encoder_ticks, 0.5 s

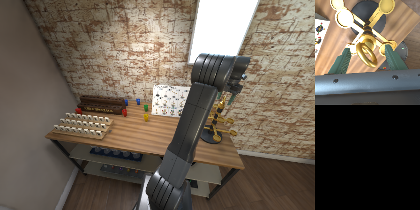R joints 28 37 51 0 92 -154, 544 -327 1118, 0 1 -100, -81 -59 0, 65. Torso joints 429. Base. Head 9 36. Camera -82 12 1487, 80 12 -58, 15 -99 0
2364,2470,2633,2052,3093,297,65,429,0,0,2048,2145,2452

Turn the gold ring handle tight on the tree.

2365,2469,2634,2055,3091,131,0,429,0,0,2048,2145,2452
